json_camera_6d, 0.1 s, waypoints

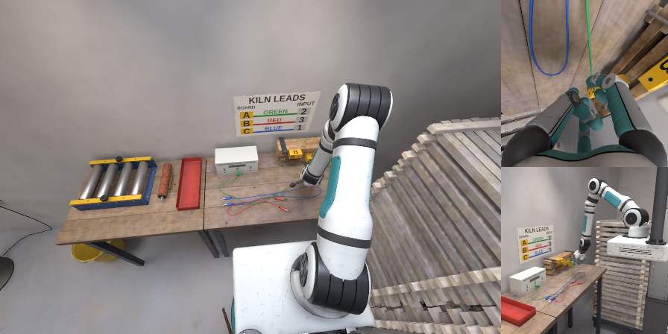R 316 52 1039, 26 8 96, 46 -89 -5, 38, tips 0 28 100, 17 -6 147, 15 21 147, -16 21 147, -17 -6 146. Base. Camera 975, 0 -59 -81
{"arm": {"position": [0.316, 0.052, 1.039], "rotation": [-0.851, -0.450, 0.271, 0.455, -0.889, -0.046], "gripper": 0.038, "thumb": [0.000, 0.028, 0.100], "index": [0.017, -0.006, 0.147], "middle": [0.015, 0.021, 0.147], "ring": [-0.016, 0.021, 0.147], "little": [-0.017, -0.006, 0.146]}, "base": [0.000, 0.000, 0.000]}

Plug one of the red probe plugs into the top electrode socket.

{"arm": {"position": [0.291, 0.072, 1.031], "rotation": [-0.706, -0.575, 0.414, 0.592, -0.799, -0.101], "gripper": 0.037, "thumb": [0.000, 0.027, 0.099], "index": [0.018, -0.006, 0.148], "middle": [0.015, 0.021, 0.147], "ring": [-0.016, 0.021, 0.147], "little": [-0.017, -0.006, 0.146]}, "base": [0.000, 0.000, 0.001]}
